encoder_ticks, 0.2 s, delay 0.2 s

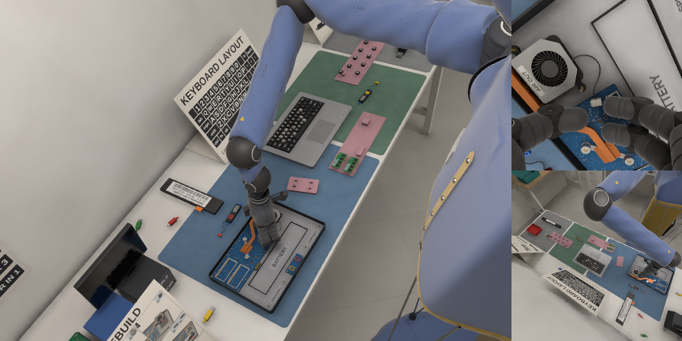R joints 85 27 -117 112 -62 -17 40, 616 -66 34, 5 4 -100, -67 74 0, 13, tips 0 -20 158, 15 16 160, -15 16 159. Torso joints 818. Base. Camera 207 581 1239, 33 -55 -77, -92 -35 -14
3015,2357,718,3322,1346,1849,2501,13,0,-20,158,15,16,160,-15,16,159,818,0,0,2048

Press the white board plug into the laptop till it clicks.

3010,2356,717,3317,1349,1846,2497,15,0,-20,159,15,18,160,-15,18,160,818,0,0,2048
